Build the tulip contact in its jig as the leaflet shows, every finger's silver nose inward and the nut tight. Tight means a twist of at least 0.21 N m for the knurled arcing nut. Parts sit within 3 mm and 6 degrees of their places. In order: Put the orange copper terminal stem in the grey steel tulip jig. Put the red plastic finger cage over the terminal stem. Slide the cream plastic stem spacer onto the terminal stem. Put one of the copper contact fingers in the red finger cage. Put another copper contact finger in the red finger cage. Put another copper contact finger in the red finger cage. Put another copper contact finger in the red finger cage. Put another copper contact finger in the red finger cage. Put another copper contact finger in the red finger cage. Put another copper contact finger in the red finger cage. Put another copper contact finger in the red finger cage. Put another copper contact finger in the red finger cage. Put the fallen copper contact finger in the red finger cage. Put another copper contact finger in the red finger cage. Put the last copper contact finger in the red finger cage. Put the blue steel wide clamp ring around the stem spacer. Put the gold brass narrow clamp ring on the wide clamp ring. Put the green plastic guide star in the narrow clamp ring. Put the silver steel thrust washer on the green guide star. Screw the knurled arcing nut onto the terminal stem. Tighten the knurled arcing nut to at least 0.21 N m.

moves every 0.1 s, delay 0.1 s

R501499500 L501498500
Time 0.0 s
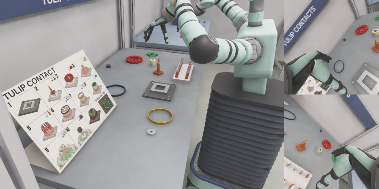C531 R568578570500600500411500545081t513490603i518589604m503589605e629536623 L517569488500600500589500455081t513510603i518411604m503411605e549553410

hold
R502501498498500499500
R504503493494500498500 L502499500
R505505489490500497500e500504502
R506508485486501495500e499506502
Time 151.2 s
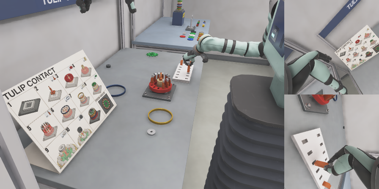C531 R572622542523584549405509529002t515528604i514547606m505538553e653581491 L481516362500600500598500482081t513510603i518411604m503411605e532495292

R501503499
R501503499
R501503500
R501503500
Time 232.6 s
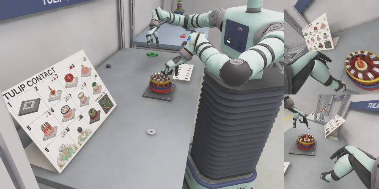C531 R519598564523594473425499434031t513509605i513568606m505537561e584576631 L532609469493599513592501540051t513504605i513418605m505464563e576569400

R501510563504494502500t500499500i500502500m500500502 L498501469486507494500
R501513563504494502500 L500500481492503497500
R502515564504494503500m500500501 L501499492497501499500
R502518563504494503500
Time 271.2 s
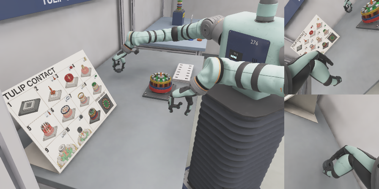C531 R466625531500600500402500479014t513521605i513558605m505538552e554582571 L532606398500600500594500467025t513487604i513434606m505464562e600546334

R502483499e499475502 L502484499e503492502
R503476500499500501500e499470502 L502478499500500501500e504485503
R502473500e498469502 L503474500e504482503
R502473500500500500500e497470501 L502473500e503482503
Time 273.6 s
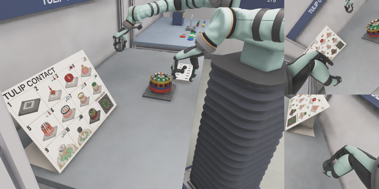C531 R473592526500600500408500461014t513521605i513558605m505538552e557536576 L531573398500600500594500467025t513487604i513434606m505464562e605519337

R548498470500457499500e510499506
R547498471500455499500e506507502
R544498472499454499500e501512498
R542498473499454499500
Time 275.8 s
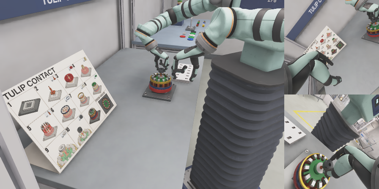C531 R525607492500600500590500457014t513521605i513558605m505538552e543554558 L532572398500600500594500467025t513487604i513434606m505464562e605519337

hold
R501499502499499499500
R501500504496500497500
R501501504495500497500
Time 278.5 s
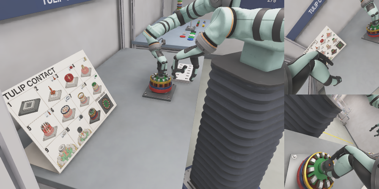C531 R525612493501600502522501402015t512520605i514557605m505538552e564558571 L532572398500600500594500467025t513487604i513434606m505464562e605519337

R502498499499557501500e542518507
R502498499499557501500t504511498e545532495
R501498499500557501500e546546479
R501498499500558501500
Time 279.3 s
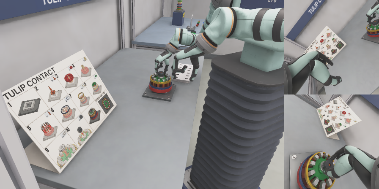C531 R525612492501600500400501495014t512521605i514557605m505538552e598593540 L532572398500600500594500467025t513487604i513434606m505464562e605519338

R501498499501558500500e505519422
R501498499501554501500e502510425
R501498499502533501500
R502498499502511500500 L501498501
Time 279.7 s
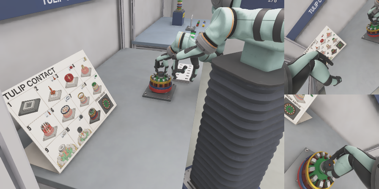C531 R525612492500600499427501568014t512521605i514558605m505538552e600598511 L532573398500600500594500467025t513487604i513434606m505464562e605519338

Rt504510497i500489497
hold
Rt503507498i500491498
Rt500502500i501497500
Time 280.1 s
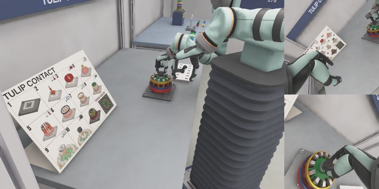C531 R525612492501600500430500571014t514522604i512558605m505538552e600598510 L532572398500600500594500467025t513487604i513434606m505464562e605519338

R500498499500495500500t498499500i501500500
R500498500499475500500t498498500i501501500e492498546
R500499500499455500500t499498500i501501500e481488586
R502499502500447500500t500497500i501502500
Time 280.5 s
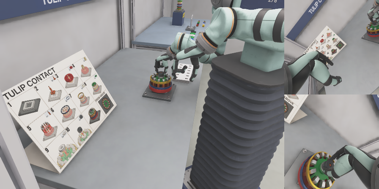C531 R524612492500600501414500550016t513520604i513560605m505538552e596596530 L532573397500600500594500467025t513487604i513434606m505464562e605519338

R502499502499445499500t500494500i501504500m500500502e467456596
R502499501499444499500i500503500m500499505
R502498501499444499500t500497500i499502500m500498506
R502498500498444499500m500499506
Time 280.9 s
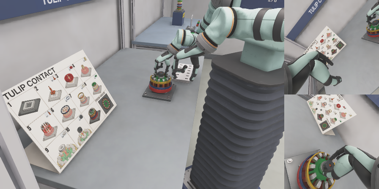C531 R525612492500600502405501469023t513515604i514563606m505537555e582574566 L532572398500600500594500467025t513487604i513434606m505464562e605519338

R502498499498444498500m500500505
R502497500499445498500e453432520
R501497502498445499500
R499497502498446499500m500500501e461464493
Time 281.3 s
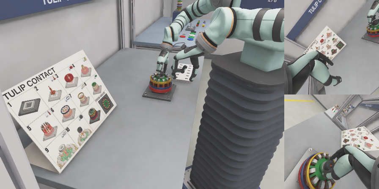C531 R526612492501600502461502408023t513515604i513564606m505536561e562545576 L532572398500600500594500467025t513487604i513434606m505464562e605519338

R498497502499446500500m500500501
R500497500499445499500
R501497499499445499500
R501497499499444499500
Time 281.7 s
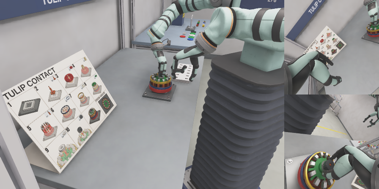C531 R525612493500600501540501409023t513515604i513564606m505536562e550546568 L531572398500600499594500467025t513487604i513434606m505464562e605519338

R500497499500444499500
R500497499500445499500
R500498499500445499500
R501498500501444500500
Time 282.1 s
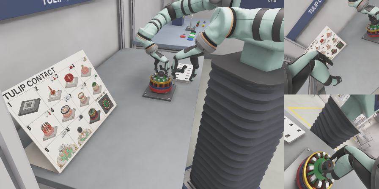C531 R525612493500600499595499469023t513515604i513564606m505536562e537549554 L531572398500600499594500467025t513487604i513434606m505464562e605519338

R501498500501444501500
R500498499501444500500
R500498499501445500500
R500498499500445501500e486494477
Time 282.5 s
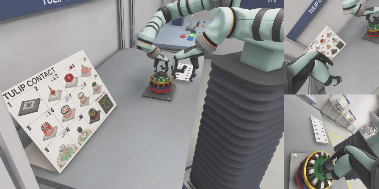C531 R525612493501600500586500551023t513515604i513564606m505536562e529549542 L532572398500600500594500467025t513487604i513434606m505464562e605519338

R500498499500444501500e486488481
R501498499501445500500e488486484
R501498499501449500500e491487489
R501498499500469500500
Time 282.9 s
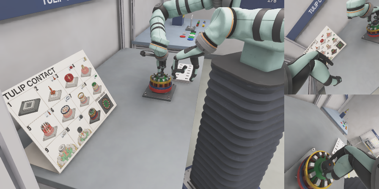C531 R524612492500600500519500598023t513515604i513564606m505536562e524544536 L532572398500600500594500467025t513487604i513434606m505464562e605519338

R501499500500490500500
hold
hold
hold
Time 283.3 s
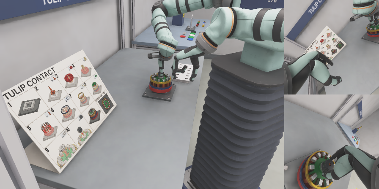C531 R524612492500600500501500600023t513515604i513564606m505536562e524543536 L532572398500600500594500467025t513487604i513434606m505464562e605519338

hold
R503499501500501500500t500505500i500494500
R504499502500502500500
R503499501500503500500t500505500i500494500
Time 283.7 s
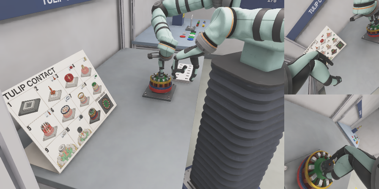C531 R525612493500600500502500600018t513518604i513560606m505536562e524543536 L532572398500600500594500467025t513487604i513434606m505464562e605519338

R501499500500503500500t500504500i500494500
R501499500500503500500t500501500i500497500
R501499500500503500500t501505499i501493498m500500499
R501499500500503500500t501507498i501492497m500500497
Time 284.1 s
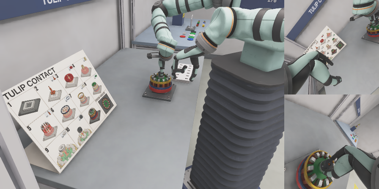C531 R525612493501600500507500600016t513519605i513558606m505536562e524543536 L532572398500600500594500467025t513487604i513434606m505464562e605519338

R501499500500506501500t501509498i501490497
R501498500500522501500m500500497
R501498500500540500500m500500497
R501499499500549500500
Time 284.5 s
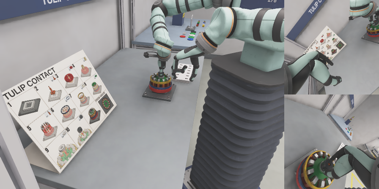C531 R525612493500600500540500592015t512520604i513557605m505537558e524542536 L532572398500600500594500467025t513487604i513434606m505464562e605519338

R502498499500550500500t502510498i501490498m500500497
R501498500500549500500t502511498i502489498
R501499500500549500500m500500497
R502498500499549500500
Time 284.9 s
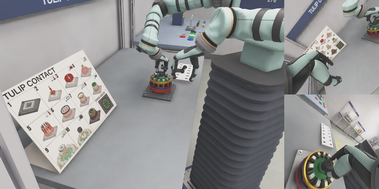C531 R525612492500600501592499538014t512520604i513557605m505537555e526540542 L531572398500600500594500467025t513487604i513434606m505464562e605519338

R502498500499550500500i501489497
R501499500500550500500m500501498
R501499500500549500500
R502499500500549501500
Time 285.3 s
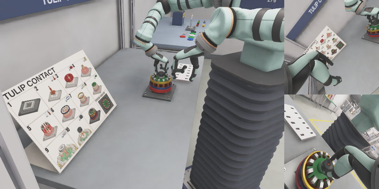C531 R525612492501600501593500464015t512519605i513556605m505537553e533538555 L531572398500600500594500467025t513487604i513434606m505464562e605519338

R502499501500550501500
R502499501499550500500
R502499500499549501500
R502499500500549501500
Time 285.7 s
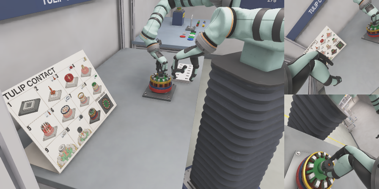C531 R525612492500600501542501409015t511519605i513556605m505538553e543531566 L532572398500600500594500467025t513487604i513434606m505464562e605519338

R502499501500546501500
R502498500499528501500t504512498
R503498499498509500500
Rt504510498i501492498
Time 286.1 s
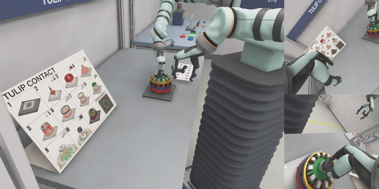C531 R524612492501600500499500400015t512519605i513556605m505538553e546526570 L532572398500600500594500467025t513487604i513434606m505464562e605519338

Rt504512498i501491498
Rt503509498i501493498
R503499499500499501500t500503500i500497500
R503499500500494501500t500499500i500501500
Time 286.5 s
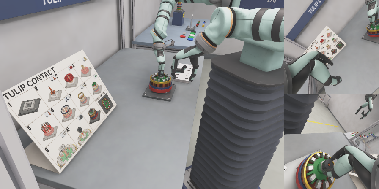C531 R524612492500600500499500400016t512519605i513556605m505538553e546526570 L531572398500600500594500467025t513487604i513434606m505464562e605519338

R503499500501476500500t500499500
R502499500501458500500t500498500i500502500
R502498499500449499500t500497500i501501500
R501498499500447499500t500495500i500505500m500500502
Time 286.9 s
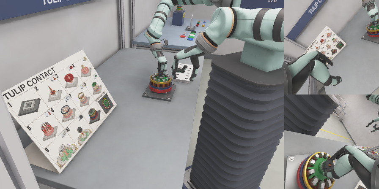C531 R525612492500600501551501414019t512516605i513559606m505538553e542532565 L532572398500600500594500467025t513487604i513434606m505464562e605519338

R501499499500448500500t500497500m500499505
R502499500500448500500t501499500m500498506
R502498500501447500500m500499506
R502498500501447500500t501501500m500500505e478506466
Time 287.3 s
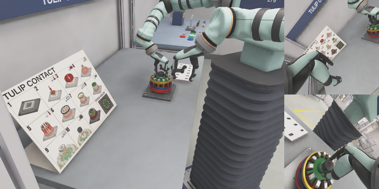C531 R525612492500600499597499477023t512514605i513563606m505536558e533539553 L531572398500600499594500467025t513487604i513434606m505464562e605519338

R501498500501448501500
R501498500501447501500m500501502
R501499501501447501500
R500499501501448501500m500500501
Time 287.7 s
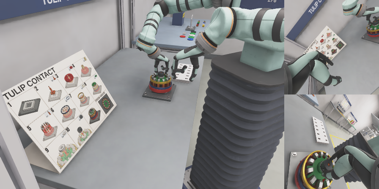C531 R525612492501600499584500554023t513515605i513563606m505537562e526541541 L531572398500600500594500467025t513487604i513434606m505464562e605519338

R500498501501448501500
R500498501501448501500
R500499500501447501500
R500499500500448501500
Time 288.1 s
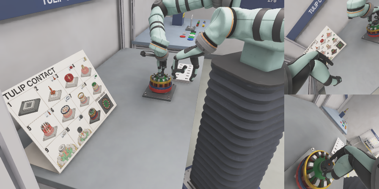C531 R525612493501600500520500598023t513515605i513563606m505536562e524542536 L532572398500600500594500467025t513487604i513434606m505464562e605519338

R501499500500448501500e503505505
R501499500500448501500e505503510
R500499500500449501500
R501498501500452500500e518511529
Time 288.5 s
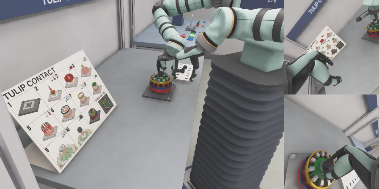C531 R525612493501600501444500583023t513515605i513563606m505536562e527545541 L532572398500600500594500467025t513487604i513434606m505464562e605519338

R501498501500470501500
R501499500499490501500
hold
hold
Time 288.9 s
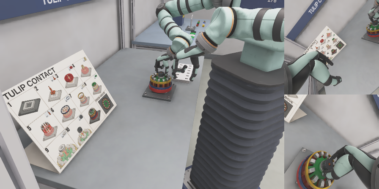C531 R525612493501600500424500565023t513515605i513563606m505536562e530547546 L532572398500600500594500467025t513487604i513434606m505464562e605519338

hold
R501498501
R501498501500501500500t500506500i500494500
R501498500500502500500
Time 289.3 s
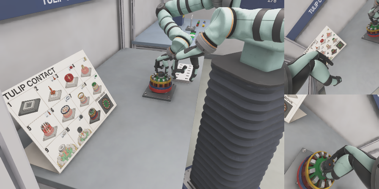C531 R525612493501600500424500565022t513515605i513562606m505536562e530546546 L532572398500600500594500467025t513487604i513434606m505464562e605519338

R501498499500502500500t500506500i500494500
R501499499500503500500t500505500i500493500
R501499500500503500500t500502499i500496499
R501499500500503500500t501506498i501492498m500500499
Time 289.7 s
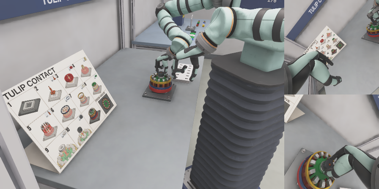C531 R525612493501600500427500568015t512520605i512558606m505536562e530546545 L532572398500600500594500467025t513487604i513434606m505464562e605519338

R502499500500503500500t502511497i502489496m500500497
R502498500500503500500i502489497
R501498500500514500500m500500497
R501499500500535500500t501510498m500500497
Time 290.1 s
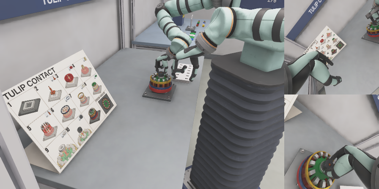C531 R525612493501600500435501576014t513520604i513557605m506536559e528546543 L532572398500600500594500467025t513487604i513434606m505464562e605519338

R501499499500550500500
R501498499501554500500m500500497
R501498500501555500500
R502498500500555500500
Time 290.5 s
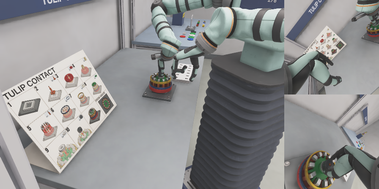C531 R525612493500600500508500600014t512521604i514558605m506537556e522539534 L531572398500600500594500467025t513487604i513434606m505464562e605519338

R502498500500555500500t503510498m500500498
R501498500500555500500e504498511
R502498500500554500500
R502498500500554500500m500501498
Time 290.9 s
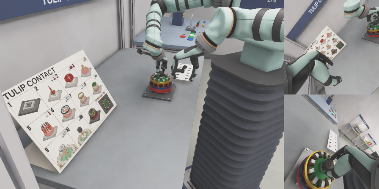C531 R525612493500600501580500560014t513520604i514557605m506537554e524537539 L532572398500600500594500467025t513487604i513434606m505464562e605519338

R501499500500554500500
R501499500499554500500
R502498500499554501500
R502498500500554501500
